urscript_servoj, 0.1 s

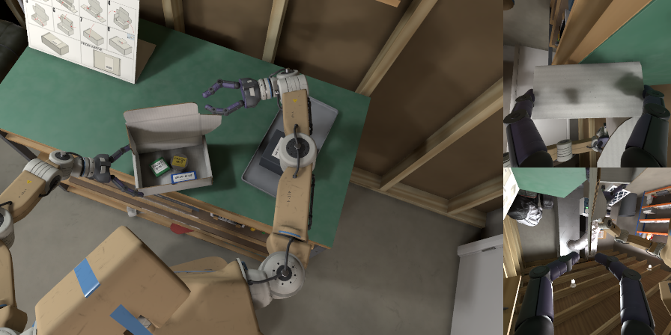R joints 91 32 -102 25 -40 94 -46, 549 -249 282, 7 99 -14, -100 7 0, 23, tips 0 -20 146, 0 19 146. L joints 78 14 -112 53 -15 45 -30, 486 3 42, -7 -84 -54, 100 -8 0, 126, tips 0 85 138, 0 -83 140. Torso joints 490. Base. Camera -7 -122 1230, 32 -18 -93, -28 -96 9
servoj([1.5966, 0.5571, -1.7773, 0.4310, -0.7052, 1.6385, -0.8018]) # right
rq_move(208) # right
set_thumb([0.000, -0.020, 0.146]) # right
set_index([0.000, 0.019, 0.146]) # right
servoj([1.3680, 0.2443, -1.9590, 0.9209, -0.2614, 0.7877, -0.5303]) # left
rq_move(0) # left
set_thumb([0.000, 0.085, 0.138]) # left
set_index([0.000, -0.083, 0.140]) # left
set_torso([0.490])
set_base([0.000, 0.000, 0.0000])

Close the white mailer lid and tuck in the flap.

servoj([1.5947, 0.5526, -1.7810, 0.4203, -0.6915, 1.6467, -0.7896]) # right
rq_move(207) # right
set_thumb([0.000, -0.021, 0.146]) # right
set_index([0.000, 0.020, 0.147]) # right
servoj([1.3665, 0.2438, -1.9587, 0.9203, -0.2601, 0.7873, -0.5315]) # left
set_thumb([0.000, 0.064, 0.146]) # left
set_index([0.000, -0.049, 0.150]) # left
set_base([0.000, 0.000, 0.0003])
